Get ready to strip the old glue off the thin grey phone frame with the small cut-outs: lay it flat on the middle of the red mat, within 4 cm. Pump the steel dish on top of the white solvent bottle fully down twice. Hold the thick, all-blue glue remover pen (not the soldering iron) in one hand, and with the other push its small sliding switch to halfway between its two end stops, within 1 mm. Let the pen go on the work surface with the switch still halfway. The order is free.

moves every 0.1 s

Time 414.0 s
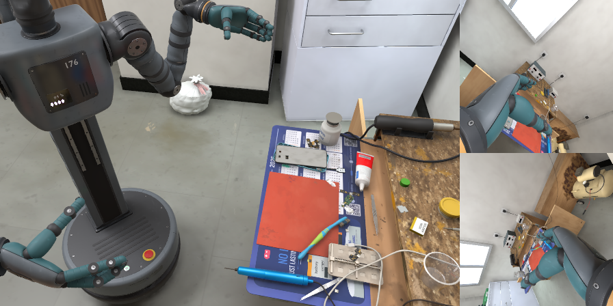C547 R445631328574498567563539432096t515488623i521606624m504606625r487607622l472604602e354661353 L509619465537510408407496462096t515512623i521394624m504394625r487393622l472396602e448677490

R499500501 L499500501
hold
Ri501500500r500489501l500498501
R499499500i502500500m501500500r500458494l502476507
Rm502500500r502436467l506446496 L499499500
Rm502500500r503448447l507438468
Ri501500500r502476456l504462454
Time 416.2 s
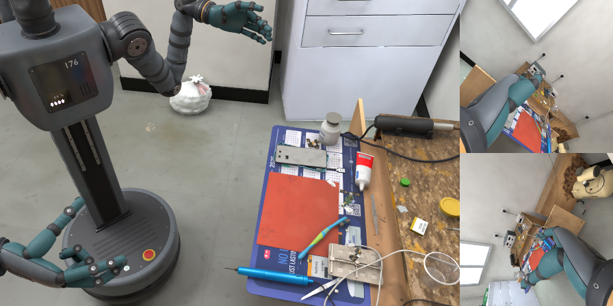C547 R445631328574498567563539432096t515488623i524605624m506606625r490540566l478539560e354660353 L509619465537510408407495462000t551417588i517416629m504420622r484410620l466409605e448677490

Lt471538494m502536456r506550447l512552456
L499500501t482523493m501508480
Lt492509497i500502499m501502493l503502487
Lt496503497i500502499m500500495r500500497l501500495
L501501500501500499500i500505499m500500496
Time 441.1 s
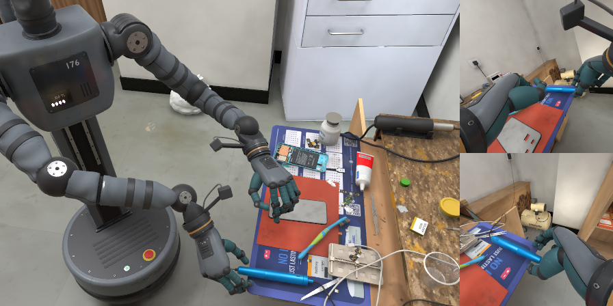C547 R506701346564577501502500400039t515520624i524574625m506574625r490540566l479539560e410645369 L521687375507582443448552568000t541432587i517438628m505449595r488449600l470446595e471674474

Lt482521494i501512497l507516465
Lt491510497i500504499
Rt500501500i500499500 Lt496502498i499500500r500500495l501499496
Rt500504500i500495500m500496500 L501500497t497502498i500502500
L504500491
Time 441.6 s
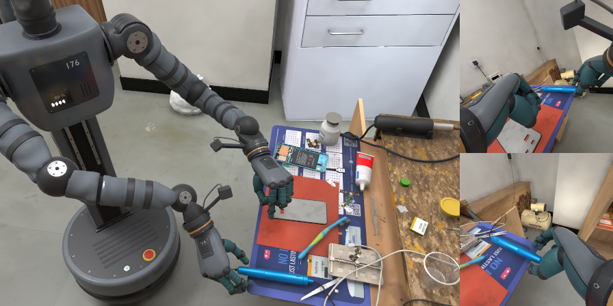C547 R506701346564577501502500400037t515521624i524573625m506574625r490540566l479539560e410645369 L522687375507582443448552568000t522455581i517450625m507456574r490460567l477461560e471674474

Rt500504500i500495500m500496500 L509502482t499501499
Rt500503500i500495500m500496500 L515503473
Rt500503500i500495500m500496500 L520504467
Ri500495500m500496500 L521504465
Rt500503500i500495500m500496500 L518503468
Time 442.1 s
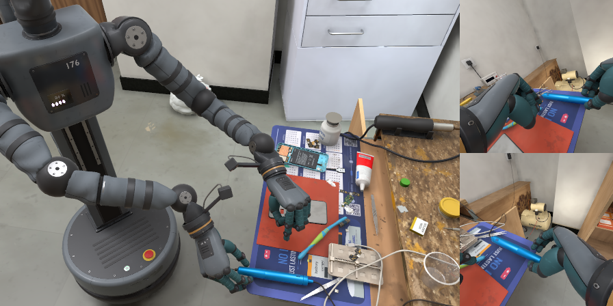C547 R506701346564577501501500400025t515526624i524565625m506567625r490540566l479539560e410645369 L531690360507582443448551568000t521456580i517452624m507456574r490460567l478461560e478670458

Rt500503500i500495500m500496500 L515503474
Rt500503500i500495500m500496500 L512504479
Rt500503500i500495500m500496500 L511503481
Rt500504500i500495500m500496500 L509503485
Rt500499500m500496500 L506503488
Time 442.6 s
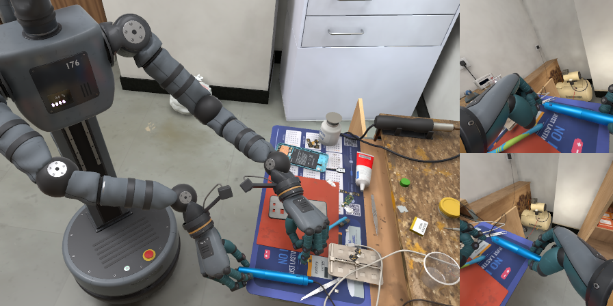C547 R506701346564577501502500400016t515528624i524558626m506561625r490540566l479539560e410645369 L539692348507582443448552568000t521456580i517452624m507456574r490460567l478461560e481664443

Ri500500499m500496500 L503501493
Rm500496500
Rm500496500
Rm500496500
Rt500503500m501500500
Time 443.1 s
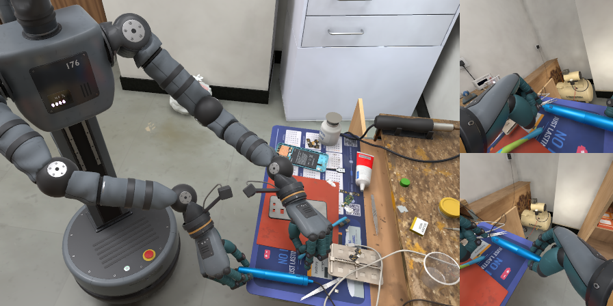C547 R506701346564577501501500400015t515527624i524558625m506556625r490540566l479539560e410645369 L540693346507582443448552568000t521456580i517452624m507456574r490460567l478461560e482662440

Rt500512498i499496499m500497498r500500498l500500498
Rt501520495i498493498m500493496r500500497l501500497
Rt501522493i498491497m499490495
Rt501520493r500500497l501501497
Rt501521493i499490496m499488494r500500497
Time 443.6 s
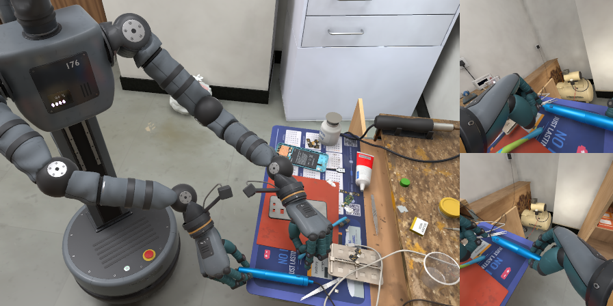C547 R506701346564577501502500400011t516531624i523557625m506556625r490540563l479539557e410645369 L540693346507582443448552568000t521456580i517452624m507456574r490460567l478461560e482662440

Rt501519494l500500498
Rt500514496i499493498m499491496r500500497l500500498
Rl500500498
Rr500501497l500501498 L497500500
Rr500501497l500501498 L496504498
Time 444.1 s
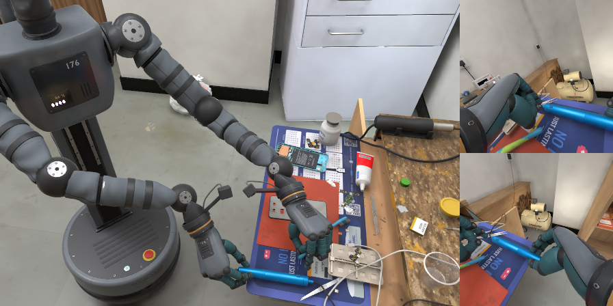C547 R506701346564577501501500400011t516530624i524556625m506556625r490540559l479540553e410645369 L540693346507582443448552568000t521456580i517452624m507456574r490460567l478461560e482662440

L495508495
L495509494
Rr500501499l500501499 L495508496
L495505499
L495502500
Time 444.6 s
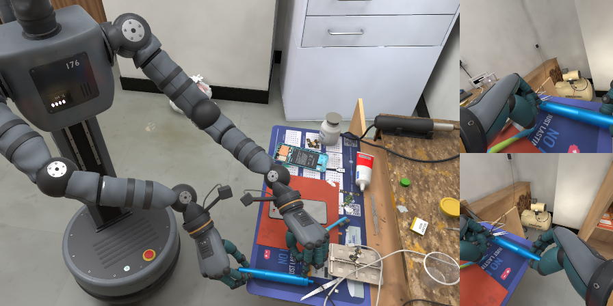C547 R506701346564577501501500400011t516530624i524556625m506556625r490542557l478542551e410645369 L538698343507582443448552568000t521456580i517452624m507456574r490460567l478461560e480662436

Rr499501499 L496501500
L495501501i500499500
L495501501
L495501501i500499500
Li499497501
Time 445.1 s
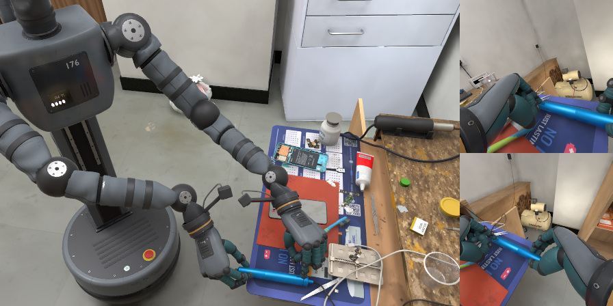C547 R506701346564577501501500400011t516530624i524556625m506556625r489542556l478542551e410645369 L537698343507582443448552568000t521456580i517450625m507456574r490460567l478461560e479663437

Rt500515495r500501500 Li500503499
Rt500518494i498493497m500490495 Li500504499
Li501505498
Rt500516495i499494498m500491496 Li501505498
Rt500517495i499493498m499490495 Li501505498
Rt500516495
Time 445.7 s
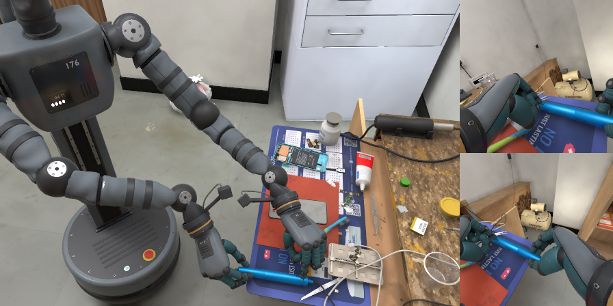C547 R506701346564577501501500400010t516530624i524556625m506556625r490543556l478542551e410645369 L537698343507582443448552568000t521456580i517450625m507456574r490460567l478461560e479663437

Rt500518494i498492497m499489495 L496501502i501505498
Rt501521493i498492497m500489494
hold
Rm500489494 L497501501i499500500
Rt500517495i499494498m499491496 Li501507498
Rt500515496i499495498m499492496 Li500502499
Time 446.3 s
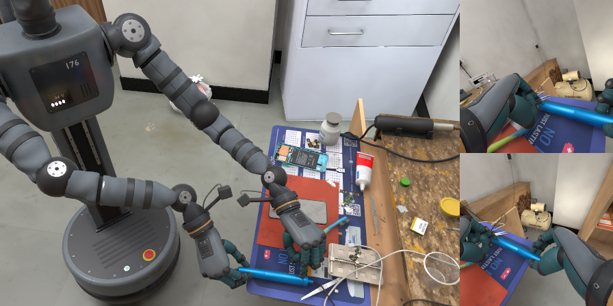C547 R506701346564577501501500400010t515530624i523556625m506555625r490543556l478542551e410645369 L537698343507582443448552568000t521456580i517451625m507456574r490460567l478461560e479664437

Rt500515495 Li501506498
Rt500518494i499493497m500490495 Li502510496
Rt500520493i499492497m500489494 L497501501
Rt501521493 Li502511495
Li501509496
Li501509496
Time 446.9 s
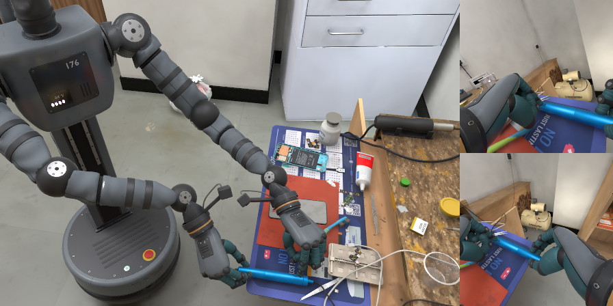C547 R506701346564577501501500400010t516530624i524555625m506555625r490543556l478542551e410645369 L537698343507582443448552568000t521456580i518458622m507456574r490460567l478461560e479663437

Rt500517494i498494498m499490495
Li501506497
Rt500519494 Li501505497
Rt500520493i499493497m499489494
Rt500518494i499494498m499490495 Li500504498
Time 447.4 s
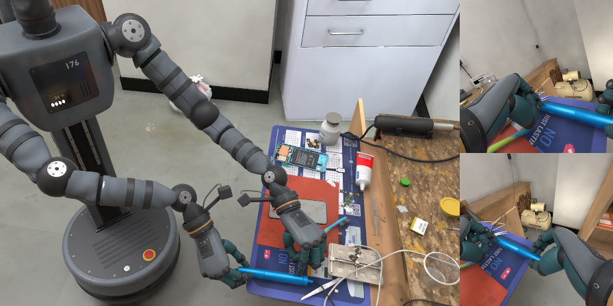C547 R506701346564577501501500400010t515530624i523556625m506555625r490543556l478542551e410645369 L537698343508582443448552568000t521456580i520459621m507456574r490460567l478461560e479663437

Rt500519494i499493498 Li498501499
Rt501521493i498493497m500489494
Rt500515496i499495499m500492496 Li500503499
hold
hold
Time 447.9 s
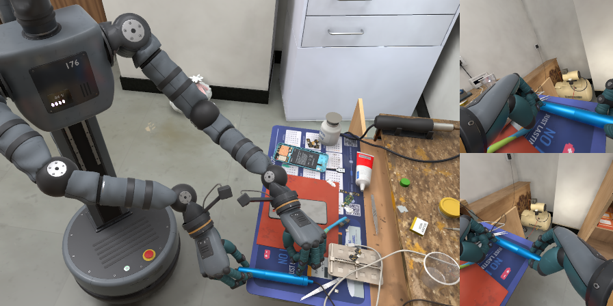C547 R506701346564577501501500400011t515530624i524556625m506555625r490543556l478542551e410645369 L537698343507582443448552568000t521456580i518459622m507456574r490460567l478461560e479663437

Rt500517494i499494497m500490495
Rt500519494i498493497 Li500503498
Ri498494497 Li500502498
Li500502499
Rt501521493i499493497m498489494 Li500501500
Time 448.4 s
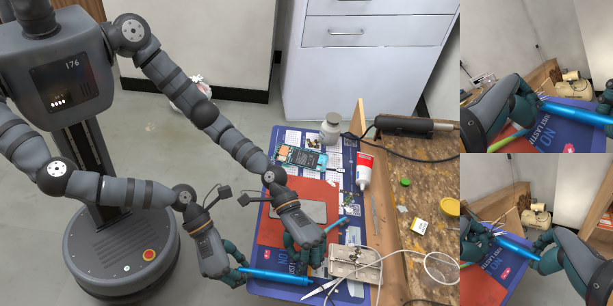C547 R506701346564577501501500400010t515530624i523556625m507555625r490543556l478542551e410645369 L537698343507582443448552568000t521456580i518459621m507456574r490460567l478461560e479663437

hold
hold
Rt500519494i499494498 Li500501499
Rt500515496i499496499m500491496 Li500501499
Li499500500
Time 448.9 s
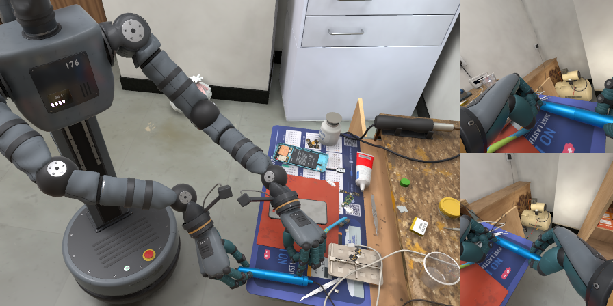C547 R506701346564577501502500400010t515530624i524555624m505555625r490543556l478542551e410645369 L537698343507582443448552568000t521456580i518458622m507456574r490460567l478461560e479663437

Rt500517495i498495499m500490495 Li499498500
Rt500519494i498494498m500489494
Rt501521492i498493497m500488493 Li499500499
Li499498500
hold
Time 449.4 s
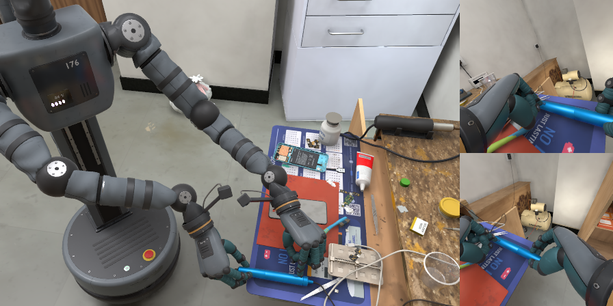C547 R506701346564577501501500400010t516530624i523555624m507556625r490543556l478542551e410645369 L537698343507582443448552568000t521456580i518456623m507456574r490460567l478461560e479664437

Rt500519494i499495498m498489494 Li498497500
Rt499515496i499496499m498491496 Li498496501
Rt500516495m498490495
Rt500518494i499495498 Li498496501
Rt500520494i499493498m499488494 Li499498500
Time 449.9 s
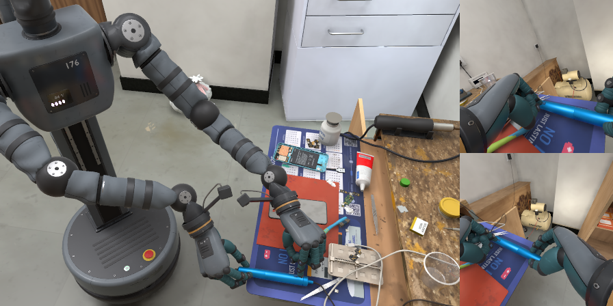C547 R506701346564577501501500400010t516531624i523556625m506556626r490543556l478542551e410645369 L537698343507582443448552568000t521456580i518455624m507456574r490460567l478461560e479664437

Rt500521493i499493497 Li498498500
Rm500488493 Li498497500
hold
hold
hold
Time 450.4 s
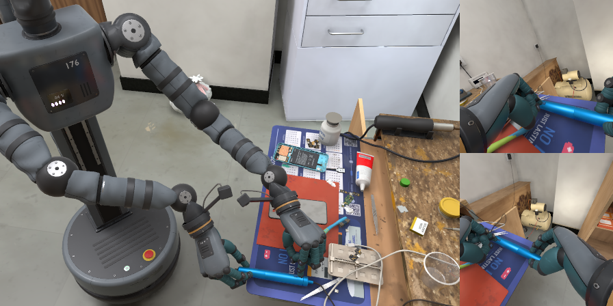C547 R506701346564577501502500400009t515531624i524555624m506556625r490543556l478542551e410645369 L537698343507582443448552568000t521456580i518455624m507456574r490460567l478461560e479664437

Li498496501
hold
hold
Li498495501
hold
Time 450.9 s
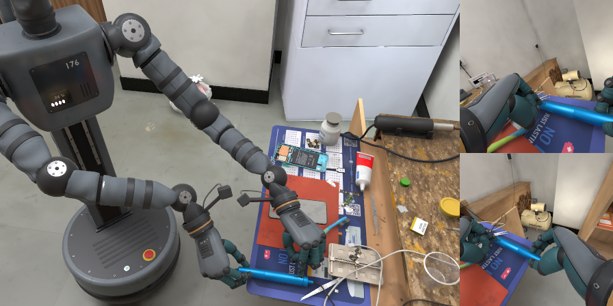C547 R506701346564577501501500400010t515531624i524555624m506556625r490543556l478542551e410645369 L537698343507582443448552568000t521456580i517454624m507456574r490460567l478461560e479664437

hold
Li498494501
hold
Li497494502
Li497494502
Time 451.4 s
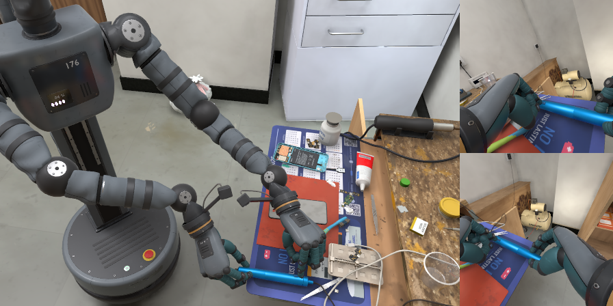C547 R506701346564577501501500400010t516531624i524555624m506556625r490543556l478542551e410645369 L537698343507582443448552568000t521456580i517453624m507456574r490460567l478461560e479664437

Li497493502
Rt500517494i499495499m499489494 Li498495501
Rt500515495i499497499m499490495 Li498497500
Rt500517494i499495498m500489494 Li499501500
Rt500519494i498494498m500488494
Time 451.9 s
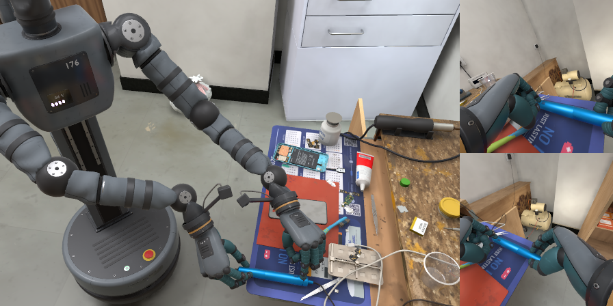C547 R506701346564577501501500400010t516531624i524556624m505556625r490543556l478542551e410645369 L537698343507582443448552568000t521456580i516447626m507456574r490460567l478461560e479664437

Rt500521493m500487493 Li499502499
Rt500519494i499495499m499488494 Li499503499
Rt500521493i499494498m499487493 Li500505498
Li499504499
hold
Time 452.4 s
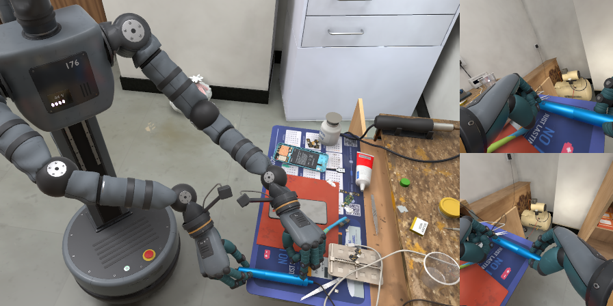C547 R506701346564577501501500400009t515531624i524555625m505556625r490543556l478542551e410645369 L537698343507582443448552568000t521456580i517448626m507456574r490460567l478461560e479664437

Li500504499
Li499503499
Li500504498
Li500504498
hold
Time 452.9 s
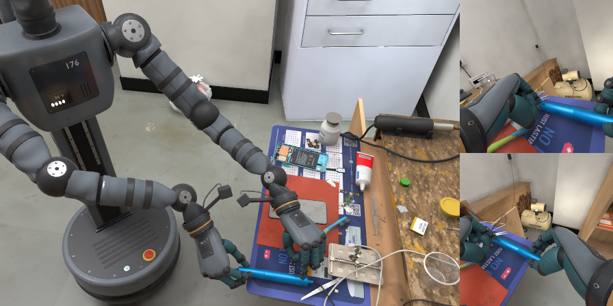C547 R506701346564577501502500400009t515531624i524555625m505556625r490543556l478542551e410645369 L537698343507582443448552568000t521456580i517449625m507456574r490460567l478461560e479664437

Li500505498
Li500505498
Li500506498
Li499501500
Li499502499
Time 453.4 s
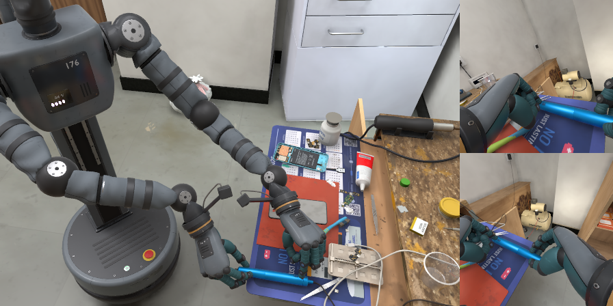C547 R506701346564577501501500400009t515531624i524555625m505556625r490543556l478542551e410645369 L537698343507582443448552568000t521456580i517451625m507456574r490460567l478461560e479664437

Li500505498
Li501506497
Li500505498
Li501506498
hold
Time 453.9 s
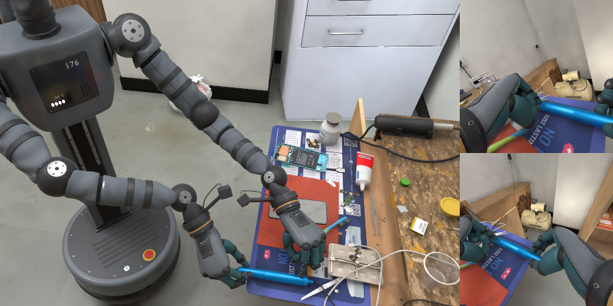C547 R506701346564577501501500400009t515531624i524555625m505556625r490543556l478542551e410645369 L537698343507582443448552568000t521456580i517453624m507456574r490460567l478461560e479664437

Li501508497
Li502510495
Li502511495
hold
L497501501
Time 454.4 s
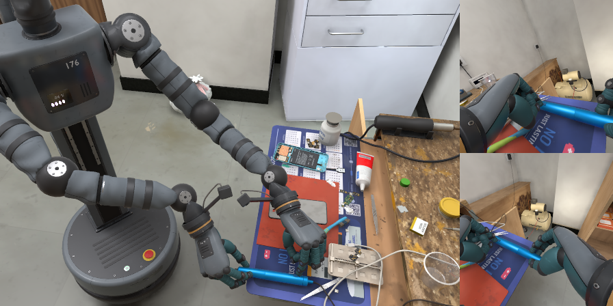C547 R506701346564577501501500400009t515531624i524555625m505556625r490543556l478542551e410645369 L537698343507582443448552568000t521456580i519460621m507456574r490460567l478461560e479663437

L497498502i501506497
L496496503i500504498
L492494503
R499500501 L488495503
L483498502
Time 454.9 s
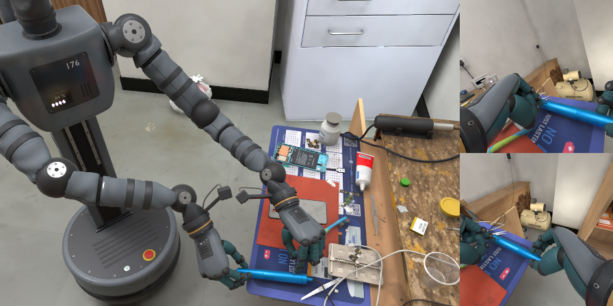C547 R505701345564577501501500400009t514530624i524554624m505556625r490543556l478542551e409645369 L536696345509582443448553568000t521456580i521458623m507456574r490460567l478461560e479665440

L481501501i498506497
L483505499
L486507498
Li502511495
Li502513494
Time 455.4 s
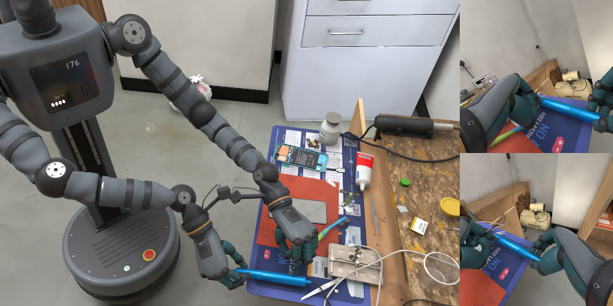C547 R505701345564577500501500400010t514530624i523555624m505555625r490543556l478542551e409645369 L533697345509582443448553567000t521456580i517449625m507456574r490460567l478461560e477667442

hold
Li504517493
Li505520492
Li504517493
Li503515493
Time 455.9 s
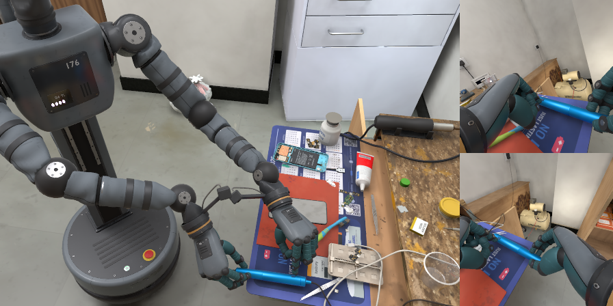C547 R505701345564577500501500400010t514530624i523555624m505555625r490543556l478542551e409645369 L533697345509582443448553567000t521456580i517450625m507456574r490460567l478461560e477667442

Li503515493
hold
Li504518492
hold
Rt503522492
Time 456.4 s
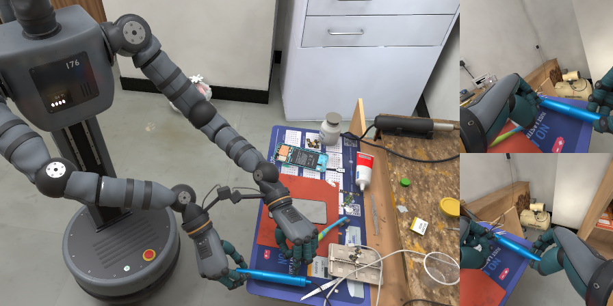C547 R505701345564577500501500400010t514530624i523555624m505555625r490543556l478542551e409645369 L533697345509582443448553567000t521456580i517449625m507456574r490460567l478461560e477667442

Li505518492
hold
hold
Li504518492
hold
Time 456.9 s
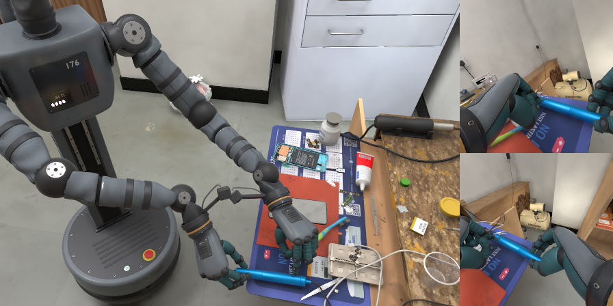C547 R505701345564577500501500400010t514530624i523555624m505555625r490543556l478542551e409645369 L533697345509582443448553567000t521456580i517450625m507456574r490460567l478461560e477667442

hold
Li503515494
hold
hold
Li503516493
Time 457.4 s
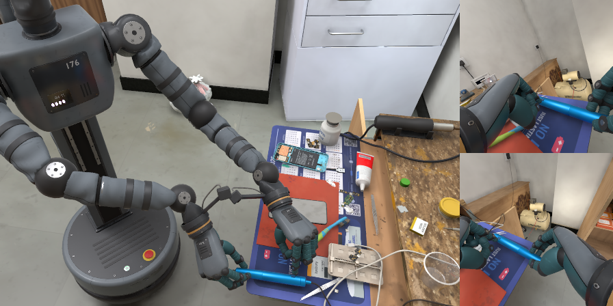C547 R505701345564577500501500400010t514530624i523555624m505555625r490543556l478542551e409645369 L533697345509582443448553567000t521456580i517449625m507456574r490460567l478461560e477667442

hold
hold
L492502499i503515494
hold
hold
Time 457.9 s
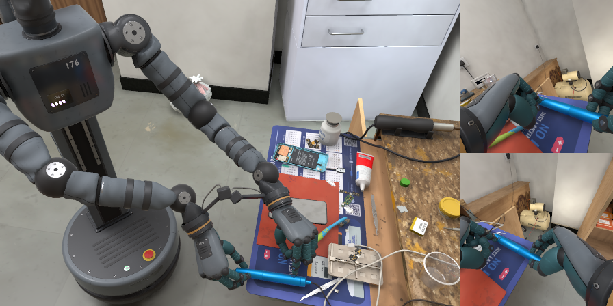C547 R505701345564577500501500400010t514530624i523555624m505555625r490543556l478542551e409645369 L533697345509582443448553567000t521456580i517449625m507456574r490460567l478461560e477667442

Li503516493
hold
hold
Li503515494
hold
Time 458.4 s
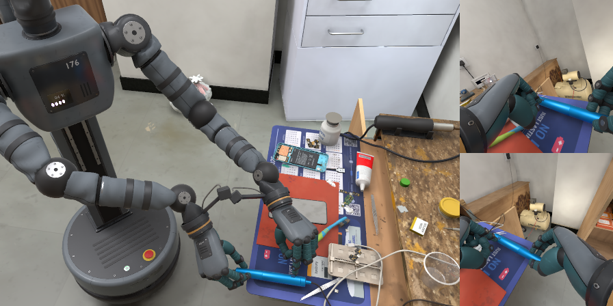C547 R505701345564577500501500400010t514530624i523555624m505555625r490543556l478542551e409645369 L533697345509582443448553567000t521456580i517449625m507456574r490460567l478461560e477667442

hold
Li501516493
hold
hold
Li503515494
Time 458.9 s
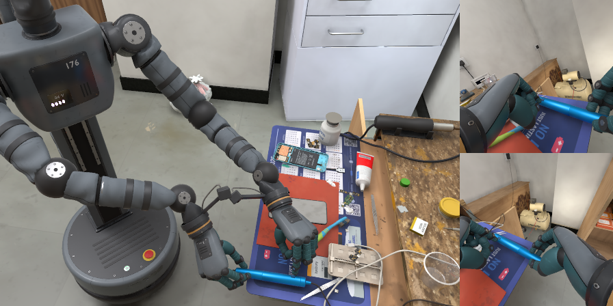C547 R505701345564577500501500400010t514530624i524555624m505555625r490543556l478542551e409645369 L533697345509582443448553567000t521456580i517449625m507456574r490460567l478461560e477667442

Rt504522493
hold
hold
Li500516493
hold
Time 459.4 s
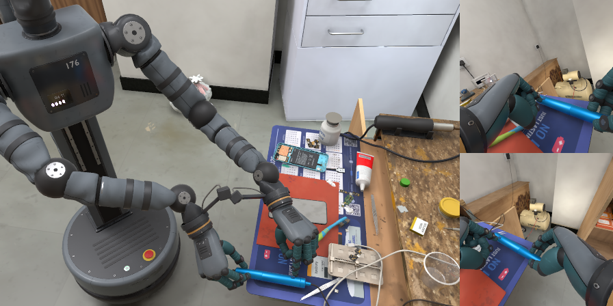C547 R505701345564577500501500400010t515530624i523555624m505555625r490543556l478542551e409645369 L533697345509582443448553567000t521456580i518448626m507456574r490460567l478461560e477667442

hold
Li502513494
Li502514494
Li502515494
Li503516494
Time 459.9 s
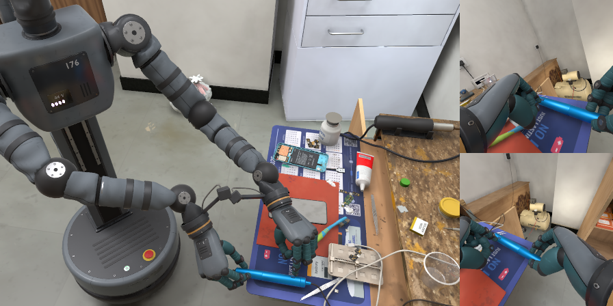C547 R505701345564577500501500400009t515530624i524554624m505555625r490543556l478542551e409645369 L533697345509582443448553567000t521456580i516448626m507456574r490460567l478461560e477667442

L497501499
L500501499i503515494
L503500498i503515493
L505499499
L506496500i503513494
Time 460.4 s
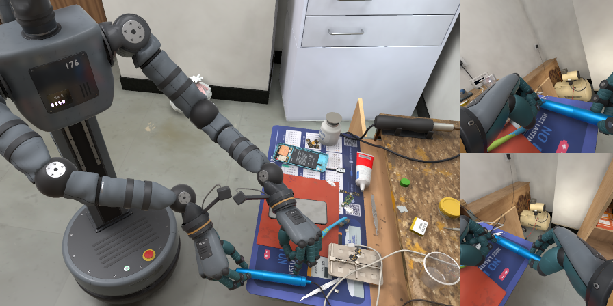C547 R505701345564577500501500400009t515531624i524554624m505555625r490543556l478542551e410645369 L535697344507582443448552568000t521456580i518457622m507456574r490460567l478461560e479665440

L506493501
L505490502
L504488503i500500501
Rt501521493i498494498 L502492502i499494503
Li499493503
